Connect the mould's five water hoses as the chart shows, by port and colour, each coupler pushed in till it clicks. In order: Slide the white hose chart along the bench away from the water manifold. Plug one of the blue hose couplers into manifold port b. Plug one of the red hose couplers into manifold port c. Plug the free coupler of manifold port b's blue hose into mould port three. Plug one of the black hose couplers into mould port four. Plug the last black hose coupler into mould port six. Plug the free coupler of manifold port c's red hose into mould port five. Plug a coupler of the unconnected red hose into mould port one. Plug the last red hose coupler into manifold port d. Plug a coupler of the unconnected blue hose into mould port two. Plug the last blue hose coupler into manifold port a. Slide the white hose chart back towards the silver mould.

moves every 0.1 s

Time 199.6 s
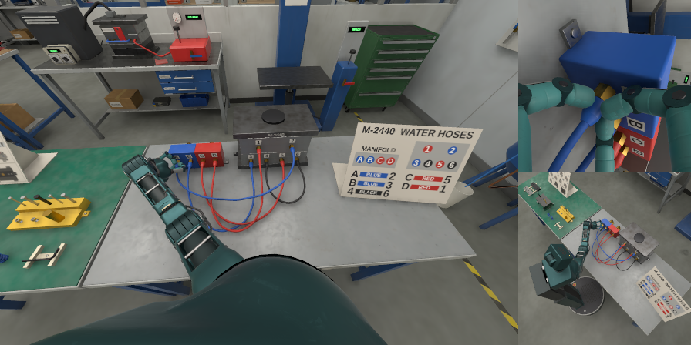C551 R410645382524551583562427527012t500480637i505503628m484509638e454615293

Rt500497500m498501500
R500499497t500495500i508504502m495503499
R499497495t500494500i512507505m493504499
R495490490t500497500i512507506m495503499
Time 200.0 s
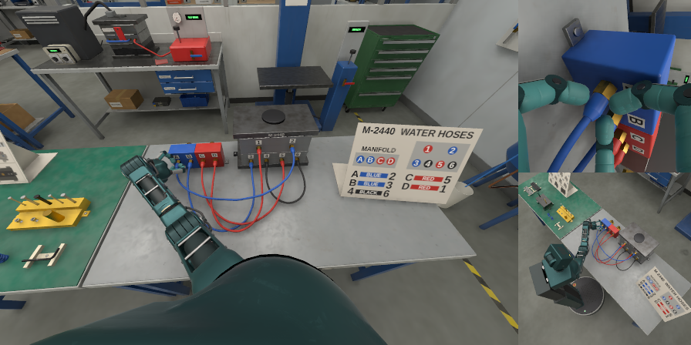C551 R410644380524551583562427527028t500475637i514508632m479512637e454615292

R493485487i509505505
R495489490i505503503
R498496497
hold
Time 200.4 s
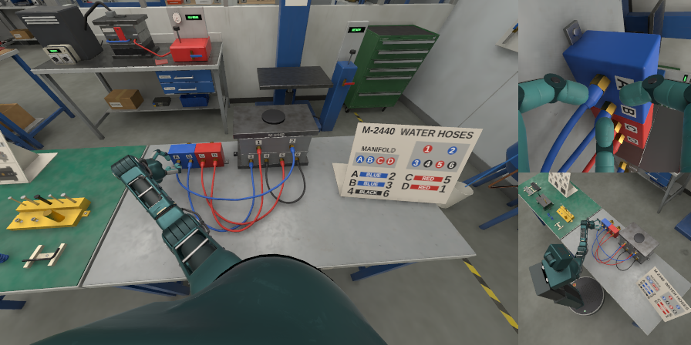C551 R408640377524551583562427527034t500475637i521512636m478513637e453615291

Rm501500500
hold
R500497499
R500491499e500491500
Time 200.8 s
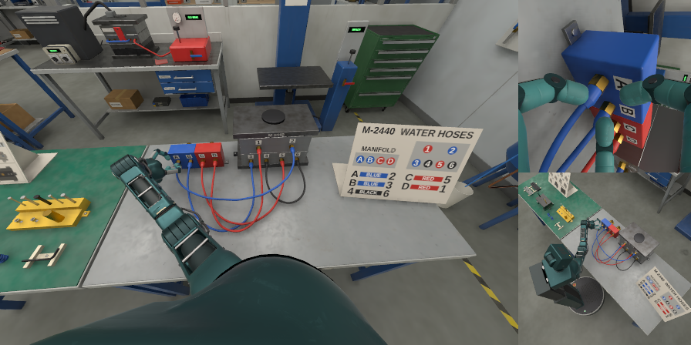C551 R408639377524551583562427527033t500475637i521512636m478513637e452615291

R500484500e500483500
R500480500e500478500
R501476500e499477501
R501473500e499476501
